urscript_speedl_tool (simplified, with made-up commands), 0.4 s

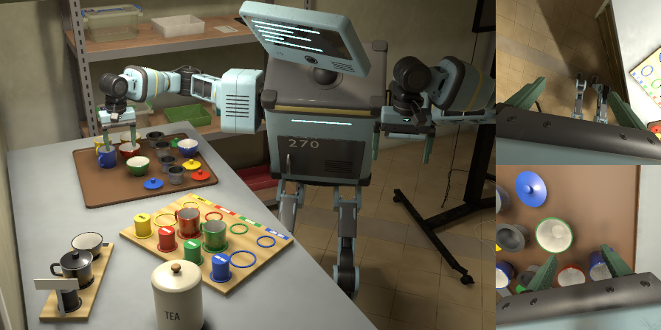R -429 779 1634, 0 100 0, -93 0 -38, 76. L 372 597 1181, 0 100 0, -98 0 17, 110. Base. Camera 1654, 0 46 89, 100 0 0

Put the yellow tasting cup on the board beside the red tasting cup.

right: speedl(in_tool([-0.237, 0.052, 0.020, 0.01, 0.00, -0.22]), a=5)
right: rq_move(79)
left: speedl(in_tool([0.000, 0.000, 0.000, 0.00, 0.00, 0.00]), a=5)
left: rq_move(0)
set_base([0.000, 0.000, 0.000])
